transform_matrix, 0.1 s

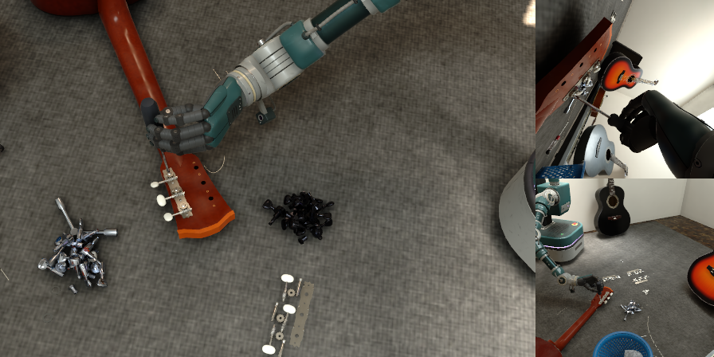R 587 -566 145, 85 -52 -13, 53 83 17, 19, tips 4 29 123, 21 61 125, 4 63 126, -12 64 123, -27 60 109. Camera 823 -87 1004, -34 -33 -88, -80 60 8
matrix: -0.019 0.531 0.847 0.587 0.217 0.829 -0.515 -0.566 -0.976 0.174 -0.131 0.145; gripper: 0.019; thumb: 0.004 0.029 0.123; index: 0.021 0.061 0.125; middle: 0.004 0.063 0.126; ring: -0.012 0.064 0.123; little: -0.027 0.060 0.109

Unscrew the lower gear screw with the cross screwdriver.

matrix: -0.036 0.348 0.937 0.586 0.207 0.920 -0.334 -0.563 -0.978 0.182 -0.105 0.144; gripper: 0.003; thumb: 0.010 0.051 0.116; index: 0.020 0.049 0.120; middle: 0.005 0.057 0.124; ring: -0.012 0.059 0.122; little: -0.028 0.060 0.109
